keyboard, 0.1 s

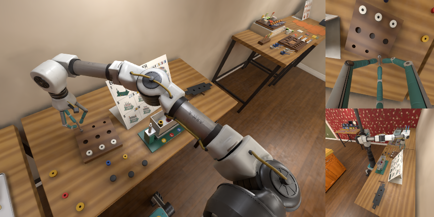R -335 658 392, 0 100 0, -91 -1 -41, 20, tips 0 -16 200, 14 8 199, -14 8 199. Base. Camera 1627, 11 78 62, 99 -13 0

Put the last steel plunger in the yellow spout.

> x6 thumb 0 2 0 index -2 -1 0 middle 2 -1 0
